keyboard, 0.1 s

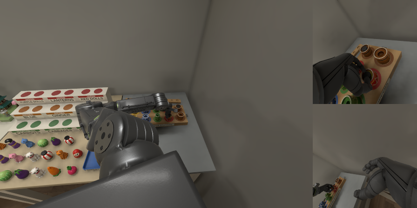R 242 478 5, -42 14 90, 89 25 38, 55, tips 12 6 104, 20 73 106, 6 73 105, -9 34 55, -18 32 50. L 77 570 491, 9 99 -10, -36 -6 -93, 8, tips 14 -24 91, 15 -51 92, 5 -37 53, -8 -36 47, -18 -35 43. Base. Head 69 44. Camera 626, 0 69 72, 100 0 0

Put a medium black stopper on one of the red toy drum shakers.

L> r1 i1 z3 thumb 0 1 0 index 0 -1 0
